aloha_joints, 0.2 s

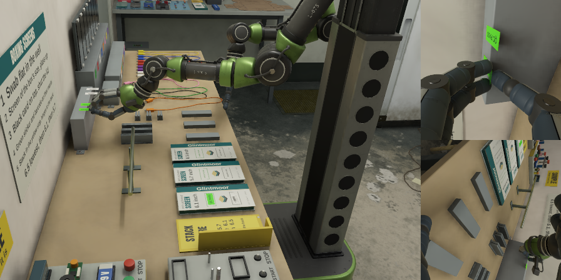R joints -4 -33 126 20 -82 -62, 318 -59 911, 37 81 -46, 19 42 89, 126, tips 0 -76 145, 12 75 146, -12 74 147. L joints -20 19 69 -13 -57 24, 747 53 914, 96 0 -28, -28 0 -96, 0, tips 0 8 145, 12 -7 147, -12 -6 147. Torso joints 692. Base. Camera 590 1213 1463, -15 -85 -50, -99 15 5
[-0.343, 0.333, 1.210, -0.228, -0.988, 0.416, 0.00, 0.000, 0.008, 0.145, 0.012, -0.007, 0.147, -0.012, -0.006, 0.147, -0.073, -0.585, 2.200, 0.343, -1.427, -1.089, 1.00, 0.000, -0.076, 0.145, 0.012, 0.075, 0.146, -0.012, 0.074, 0.147, 0.692, 0.000, 0.000, 0.000]

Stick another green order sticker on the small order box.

[-0.328, 0.289, 1.313, -0.183, -1.042, 0.343, 0.00, 0.000, 0.006, 0.145, 0.012, -0.005, 0.146, -0.012, -0.005, 0.146, -0.073, -0.586, 2.200, 0.344, -1.427, -1.089, 1.00, 0.000, -0.076, 0.145, 0.012, 0.074, 0.147, -0.012, 0.074, 0.146, 0.692, 0.000, 0.000, 0.000]
